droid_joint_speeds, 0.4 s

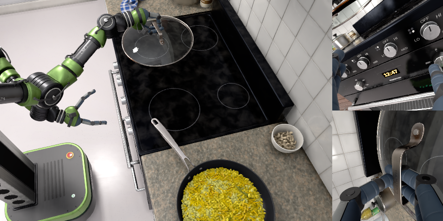R joints -39 40 65 -75 -31 -110, 777 200 1107, 81 13 -57, -56 -9 -82, 0, tips 0 3 140, 12 4 145, -12 4 145. L joints -57 -20 100 -58 -38 132, 438 14 871, 97 22 -8, 13 -78 -61, 126, tips 0 75 145, 12 -73 147, -12 -74 146. Torso joints 650. Camera 549 -731 1901, 15 53 -84, 97 -26 1

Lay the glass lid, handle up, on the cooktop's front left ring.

[-0.12, 0.31, -0.69, -0.63, 0.23, 0.74, 1.00, 0.000, 0.000, 0.000, 0.000, 0.000, 0.000, 0.000, 0.000, 0.000, 0.00, 0.00, 0.00, 0.00, 0.00, 0.00, 0.00, 0.000, 0.000, 0.000, 0.000, 0.000, 0.000, 0.000, 0.000, 0.000, 0.000]
